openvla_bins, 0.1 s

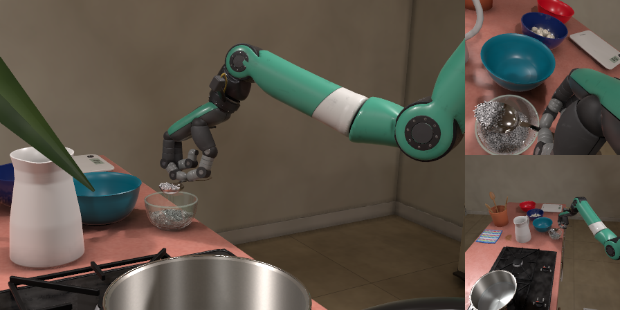R -90 55 1275, 0 100 -2, -87 1 49, 0, tips 24 46 133, 28 65 135, 9 54 88. Camera 425, 2 -97 -24

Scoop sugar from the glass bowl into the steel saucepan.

129 126 114 127 123 127 0 128 128 128 128 128 128 128 128 128
